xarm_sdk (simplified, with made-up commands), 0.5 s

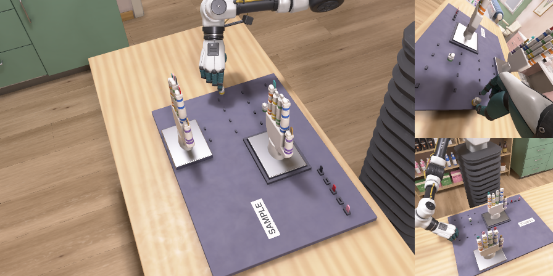R 481 -459 903, 0 0 -100, 57 82 0, 14, tips 15 27 125, 16 67 125, 6 44 74, -10 40 66, -22 39 60. Base. Camera 921 407 1783, -26 -60 -76, -87 49 -9
arm.set_servo_cartesian([481.4, -458.9, 902.6, 179.8, -0.1, 145.4])
arm.set_gripper_position(121)
arm.move_thumb(15.0, 26.5, 124.7)
arm.move_index(15.5, 66.8, 125.5)
arm.move_middle(6.3, 43.6, 74.3)
arm.move_ring(-10.2, 39.9, 66.2)
arm.move_little(-21.6, 38.6, 59.7)
base.move(0.0, 0.0, 0.0)

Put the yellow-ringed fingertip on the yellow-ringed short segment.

arm.set_servo_cartesian([481.8, -458.9, 881.3, 179.8, -0.1, 145.4])
arm.move_thumb(15.1, 26.4, 124.8)
arm.move_index(15.4, 66.9, 125.4)
arm.move_middle(6.3, 43.6, 74.4)
arm.move_ring(-10.2, 39.7, 66.2)
arm.move_little(-21.3, 38.6, 59.7)
base.move(0.0, 0.2, 0.0)
